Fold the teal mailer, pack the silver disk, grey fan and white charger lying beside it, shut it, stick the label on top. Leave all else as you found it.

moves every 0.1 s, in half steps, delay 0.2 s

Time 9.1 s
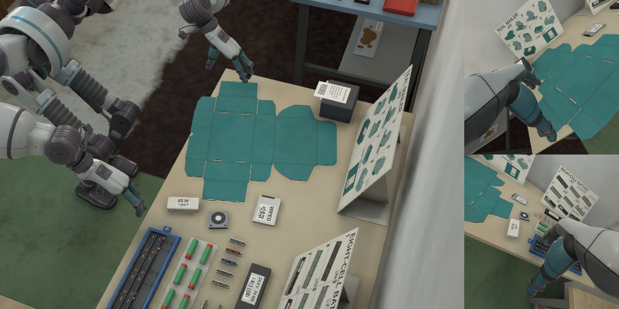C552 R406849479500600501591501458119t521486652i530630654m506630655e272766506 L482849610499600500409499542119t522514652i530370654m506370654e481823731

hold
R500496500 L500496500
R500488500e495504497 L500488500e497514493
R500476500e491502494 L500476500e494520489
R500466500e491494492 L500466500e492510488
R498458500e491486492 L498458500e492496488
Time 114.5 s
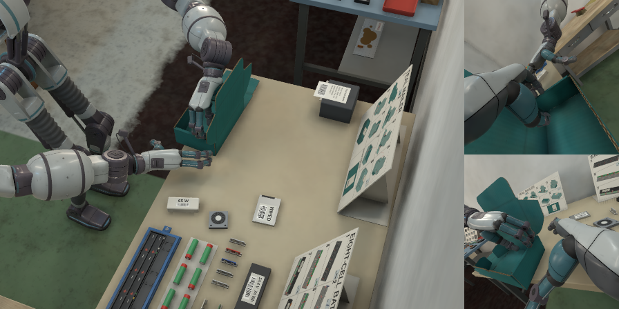C552 R446866541538554575592487463119t522455630i530659630m506660631e307800466 L463862558507595470536525590055t521480653i530404655m506404654e437833700

R471468484475500495500e483436486
R486484491486500497500e489466494
R497500497
Li500504500
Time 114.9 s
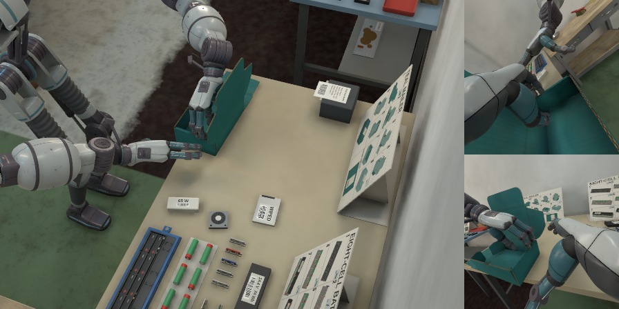C552 R439859537542566562591476465119t522455630i530659630m506660631e303784461 L464862558507595470536525590055t521480653i530404655m506404654e437833700

hold
hold
hold
R505502497
R505502495
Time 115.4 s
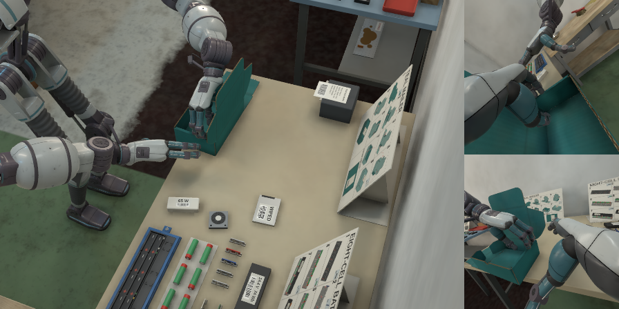C552 R439859537541566562591476466119t522455630i530659630m506660631e303783461 L464862558507595470536525590055t521480653i530404655m506404654e437833700

hold
R505504497
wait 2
Rt500502502i500498503m500499501
Rt501508508i500491510m500494506
Rt500518516i500481518m500485514
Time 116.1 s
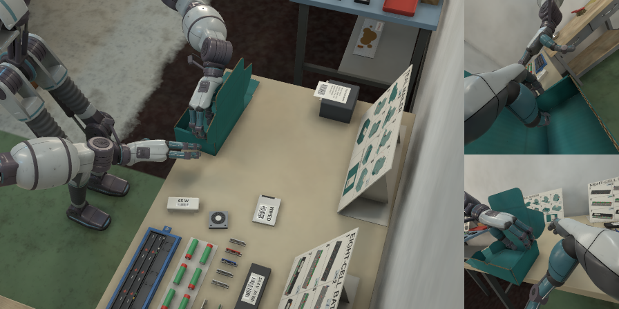C552 R439859537541566562591476466119t522455630i530659630m506660631e303783461 L464862558507595470536525590055t521480653i530404655m506404654e437833700

Rt500524518i500474519m500481517
Rt500522513i500480512m500481514
Rt501514507i500487506m500487509
Rt500507502m500490505
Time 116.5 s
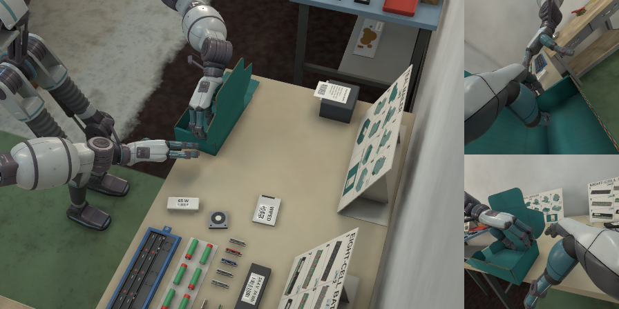C552 R439859537541566562591476466119t522472645i530643648m506647645e303783461 L464862558507595470536525590055t521480653i530404655m506404654e437833700

Rm500494503 Li499504499
Rt499500500
hold
Li500504500
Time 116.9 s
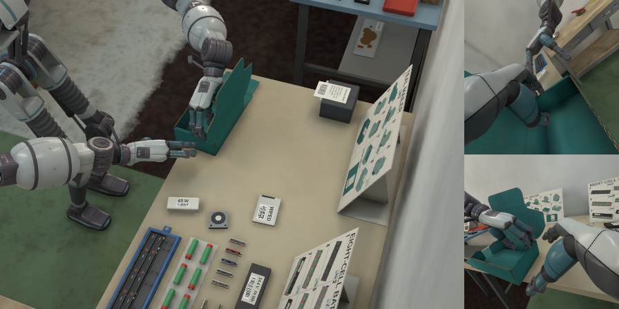C552 R439859537541566562591476466119t522487652i530630653m506632654e303783461 L464862558507595470536525590055t521480653i530404655m506404654e437833700

hold
Rt500501500i500497501m500499500 Li501504500
R500498500492492498500t500504501i500493501m500496500
R496492501481482494500t500507502i500490501m500492500
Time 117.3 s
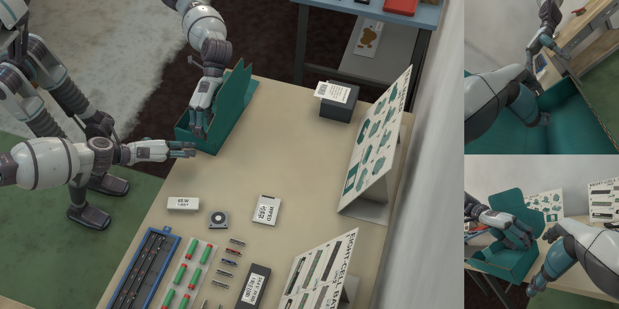C552 R439859537541566562591476466119t521486652i530630653m506631655e303783461 L464862558507595470536525590055t521480653i529405654m506404654e437833700

R493488503475476491500t500509501i500490500m500490500
R491488502473474490500t500511501i500491500m500489500
R491486502473472490500t500511500i500491500m500489500
R493486505475474491500t500510500i500490500m500489500
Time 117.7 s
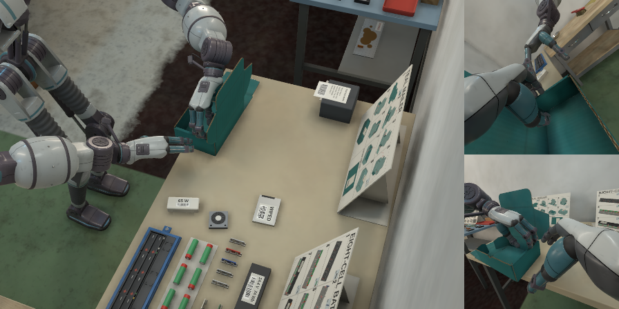C552 R437857537537573558593467482103t522495654i530617655m506621655e302779460 L464862558507595470536525590055t521480653i530405655m506404654e437833700

R493486505475474491500t500509500i500489500m500490500 Li500503500m501499503
R493486505475474491500t500510500i500489500m500490500
R493486505475474493500t500509500i500490500m500490500
R493488505473474492500t500509500i500496500m500495500
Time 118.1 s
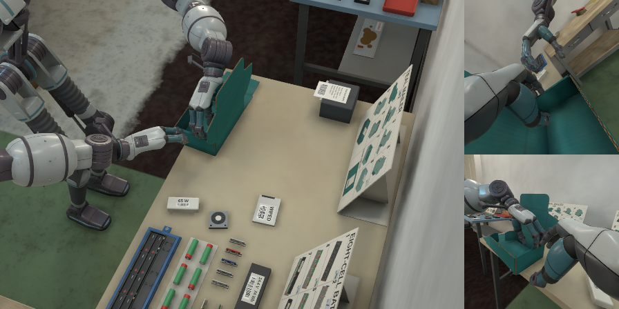C552 R435854538533580551591459504080t522506654i530606655m506609655e302776460 L464862558507595470536525590055t521480653i530405655m506404654e437833700

R494486507473472490500t500508500i500497500m500495500
R496488509475472491500t500502500m500496500
R499492512475474493500t500502500
R507492516473474492500t500503499i500497499
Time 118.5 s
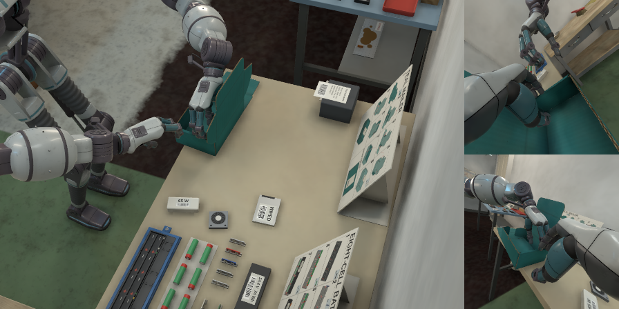C552 R432850540531586540584456530060t521518654i530597655m506600655e304769459 L464862558507595470536525590055t521480653i530404655m506404654e437833700

R513498517473474492500t500499500i500499500
R517504516475474493500t500501500i500501500 Li501503500
R517506514475474491500i500501500
R518508512475474491500e543480501 Lm501500503
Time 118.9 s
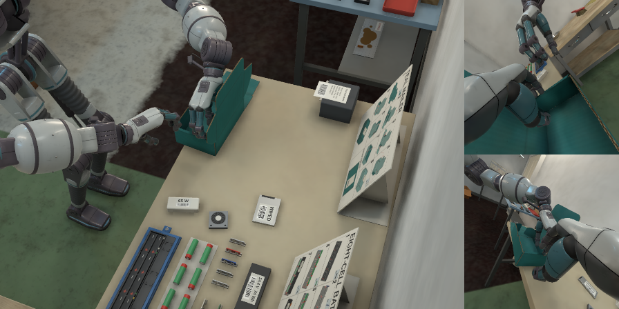C552 R432849543530591528573459554055t522520653i529594654m506596655e310763459 L464862558507595470536525590055t521480653i530404655m506404654e437833700

R518510512473474490500
R520510510473474492500
R519512508473474492500
R517514508475474491500e536502506
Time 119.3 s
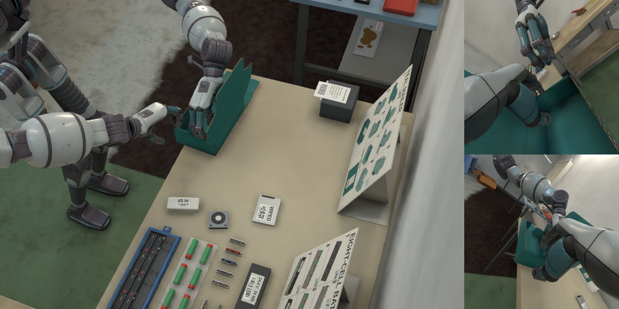C552 R435850546533593517557466575055t522520654i529595654m506596655e320759459 L464862558507595470536525590055t521480653i530404655m506404654e437833700

R527522508479478493500e541514507 Li500503500
R539534508486486497500e555514510
R535530507492494498500
R518516502
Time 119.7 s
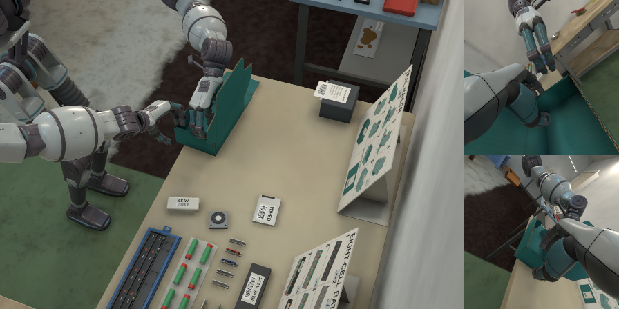C552 R439853547537593506540478589055t522520654i529595654m506596655e328759460 L464862558507595470536525590055t521480653i530404655m506404655e437833700

R507502497500500498500
R501502496
Li500503499
Lm501500502
